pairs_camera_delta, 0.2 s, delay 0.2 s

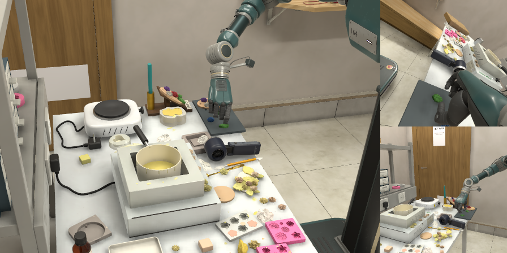R 112 -21 1572, -2 86 51, 4 51 -86, 20, tips 17 23 107, 17 71 107, 6 43 74, -10 40 66, -22 39 60. Base. Camera 831, 2 -85 -52

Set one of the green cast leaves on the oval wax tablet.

position x=+0 y=+12 z=+4 rotation rx=+0.0 ry=+0.1 rz=+0.0 grip=-4 thumb thumb_x=+0 thumb_y=+4 thumb_z=-1 index index_x=+0 index_y=-4 index_z=-1 middle middle_x=+0 middle_y=+0 middle_z=+0 ring ring_x=+0 ring_y=+0 ring_z=-1 little little_x=+1 little_y=+1 little_z=-1 | base forward=+0 left=+0 turn_left=+0.0
